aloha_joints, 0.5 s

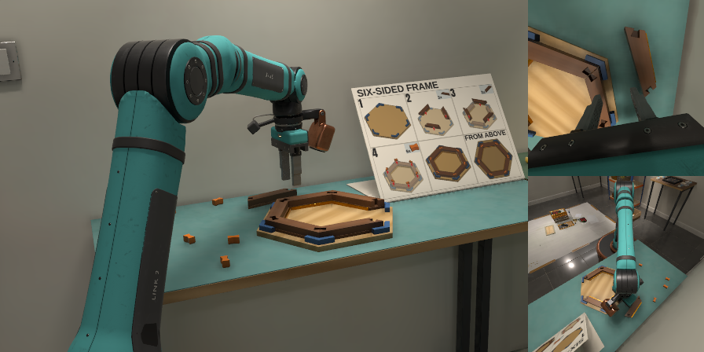R joints 27 22 80 0 78 46, 786 -365 73, 0 0 -100, 95 31 0, 50. Camera -580 -197 455, 96 -7 -26, -9 -99 -6
[0.466, 0.382, 1.405, -0.001, 1.354, 0.795, 0.45]

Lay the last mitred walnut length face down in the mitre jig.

[0.387, 0.428, 1.373, 0.003, 1.337, 0.746, 0.45]
